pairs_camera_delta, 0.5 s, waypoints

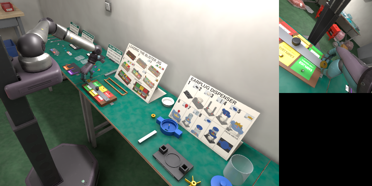R -389 -96 1435, -5 79 62, -69 42 -59, 22, tips 13 26 124, 25 64 126, 6 63 125, -10 43 56, -22 42 51. Base. Camera 1683, 5 -78 -62

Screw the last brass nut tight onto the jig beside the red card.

position x=+1 y=+0 z=+0 rotation rx=+0.1 ry=+0.0 rz=-0.1 grip=+14 thumb thumb_x=+1 thumb_y=-5 thumb_z=+0 index index_x=+0 index_y=+9 index_z=+0 middle middle_x=+0 middle_y=+9 middle_z=+1 ring ring_x=+0 ring_y=-2 ring_z=+5 little little_x=+1 little_y=-2 little_z=+4 | base forward=+0 left=+0 turn_left=+0.0
